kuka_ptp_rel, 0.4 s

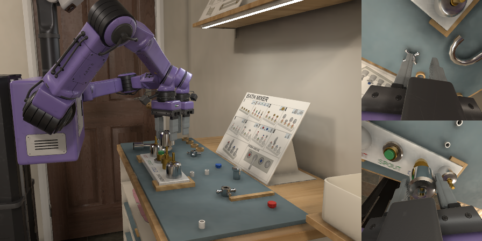R joints 145 22 47 113 -24 -75 42, 415 -76 151, 0 0 -100, 63 -78 0, 51. L joints 98 35 89 95 -45 -115 -53, 513 116 124, 0 0 -100, -49 87 0, 35. Torso joints 719. Base. Camera 226 -1140 395, 22 96 -17, 98 -22 -1

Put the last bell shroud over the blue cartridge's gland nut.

R: PTP_REL {A1 -0.78, A2 -0.39, A3 -0.51, A4 0.61, A5 -1.43, A6 1.74, A7 0.02}
R: GRIP(40.9)
